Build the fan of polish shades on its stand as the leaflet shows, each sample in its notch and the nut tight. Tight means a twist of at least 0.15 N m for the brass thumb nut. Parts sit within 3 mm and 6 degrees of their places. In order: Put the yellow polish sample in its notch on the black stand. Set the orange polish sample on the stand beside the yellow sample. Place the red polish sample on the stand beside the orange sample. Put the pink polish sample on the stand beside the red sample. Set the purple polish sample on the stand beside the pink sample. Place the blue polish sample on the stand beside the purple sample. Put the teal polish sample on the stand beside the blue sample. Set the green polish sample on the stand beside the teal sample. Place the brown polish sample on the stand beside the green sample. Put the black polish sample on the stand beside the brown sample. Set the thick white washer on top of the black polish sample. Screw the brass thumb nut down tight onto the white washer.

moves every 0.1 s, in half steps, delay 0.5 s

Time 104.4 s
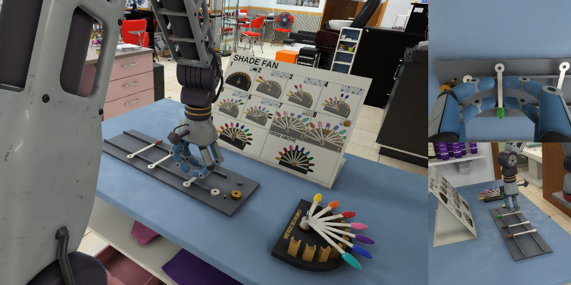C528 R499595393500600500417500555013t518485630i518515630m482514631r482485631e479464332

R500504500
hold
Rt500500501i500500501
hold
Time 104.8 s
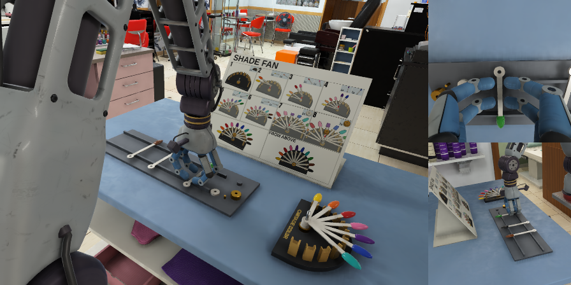C528 R499600393500600500417500555013t518485630i518515630m482514631r482485631e479465335

Rt500502501i500499501m500498500r500502500
Rt500505500i500496500m500495500r500505500
Ri500495500
Rt500504500m500495500r500505500
Rt500503501i500496501m500495500r500505500
Rt500501499i500496498m500496497r500505497
Rt500501498i500495497m500495496r500505496
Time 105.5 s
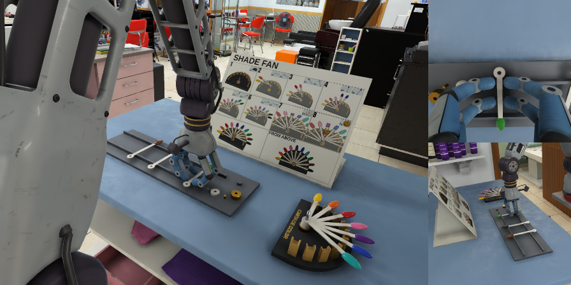C528 R499600393500600500417500555009t518488630i518513630m482513631r482487631e480466335

hold
Ri500496498
Rt500502499i500496498r500505497
hold
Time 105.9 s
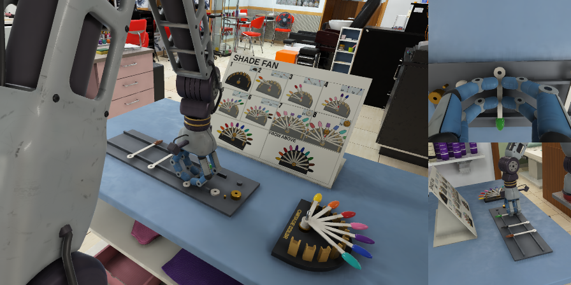C528 R499600393500600500417500555004t518491631i518510631m482510631r482490631e480465335

Rt500504498i500494497m500494497r500507496
R500498500m500493497r500508496
R500494500i500493496m500492496
R500486500t500505497i500492495m500491495r500509495
R500476500i500491494m500490494r500510494
R502458499500502500500t500506497i500490494m500489494
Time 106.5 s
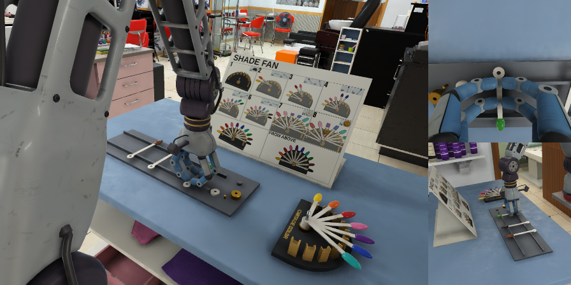C528 R499600393500600500417500555004t518490630i518510630m482510630r482490630e480466335

R506446495500508500500t500506496i500489493m500489493r500511493
R526446481500530500500
R547456466500554500500t500507495i500487492m500487492r500513492
R566472451500574500500
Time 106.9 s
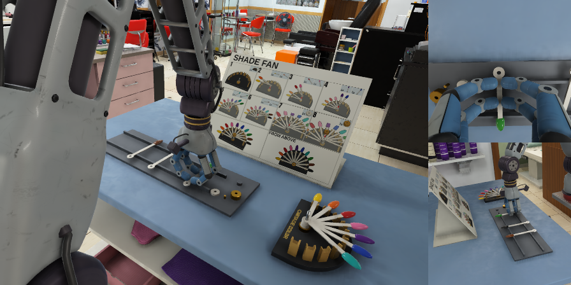C528 R499598393500600500417500555004t518490630i518510630m482510630r482490630e479464333

R576486442500586500500t500508495i500486491m500486491r500514491
R581494438500592500500t500509495i500485490m500485491r500515491
R582496439500594500500t500509494m500484490r500516490
R582496439499594498500t500510494i500484489
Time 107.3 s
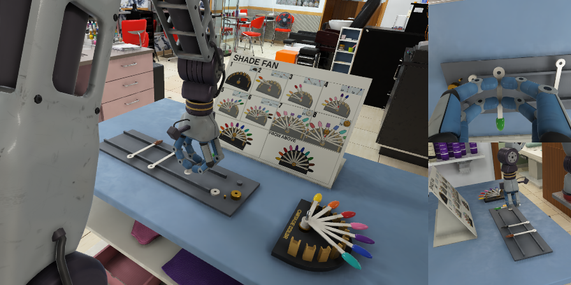C528 R502588391500600500426500567004t518490629i518510630m482510630r482490630e479460324

R581498438497592500500t500510493i500483488m500483488r500517489
R579498439499592498500
R581498441499594498500t500511493i500481487m500481487r500518488
R579496439499594498500
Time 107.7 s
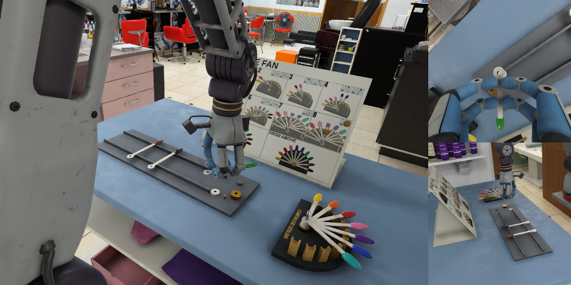C528 R518585379500600501479499598003t518490629i518510630m482510630r482490630e483459317

R579496439500590500500t500512492i500480486m500480486r500519487
R573496444500584500500
R566500451499576498500
R553504461499562498500
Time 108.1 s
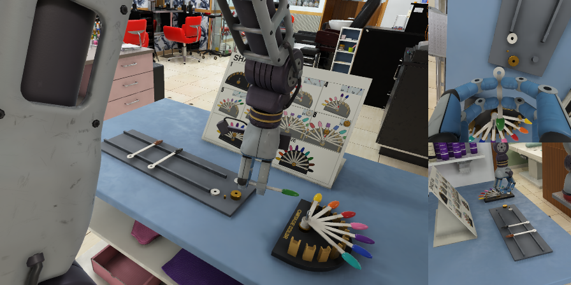C528 R535585366500600500545500589003t518490629i518510630m482510630r482491630e489459312

R544510469499548498500
R527516480499532498500i500480485
R514518488499516498500
R505512496500506500500
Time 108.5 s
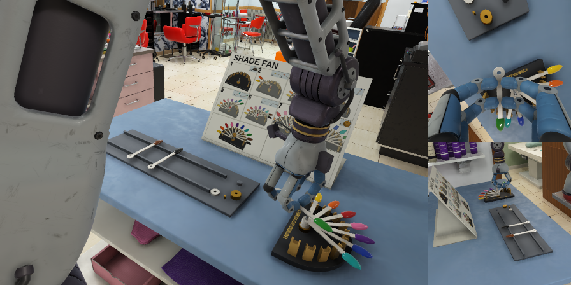C528 R551584354499600501589501545003t518490630i518510630m482510630r482491630e495459309

R502506499
hold
hold
R498502501
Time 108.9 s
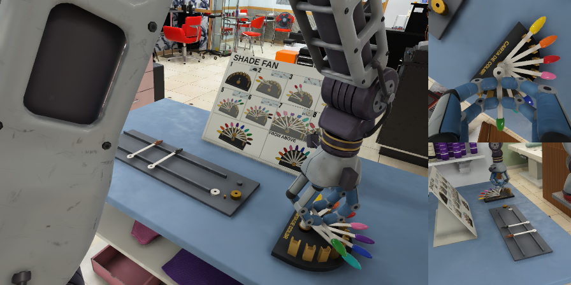C528 R559586348500600500599500515003t518490629i518510630m482510630r482491630e500461309

R498506501
R498508501499498498500
R500506500
R500506500500500500500
R500506500
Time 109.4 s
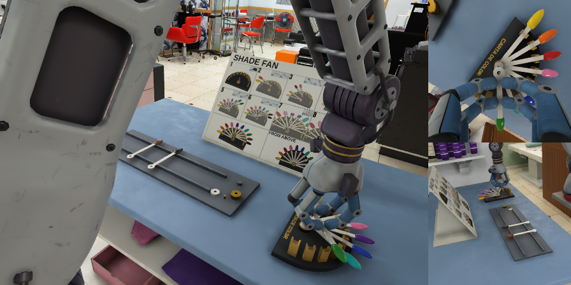C528 R559587348500600500599500514003t518490629i518510630m482510630r482491630e500461309

R500506500
R500504500i500479484
R500506500
R500508500
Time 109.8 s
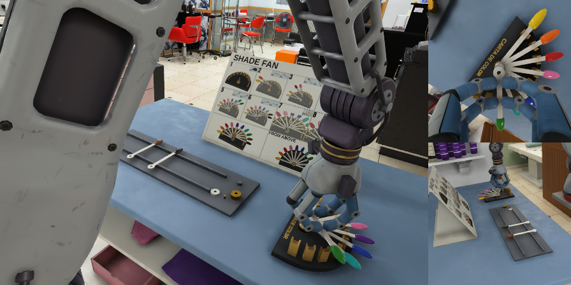C528 R559589348500600500599500514003t518490629i518510630m482510630r482491630e501462310

R500510500
R500510500
R500510500
R500510500
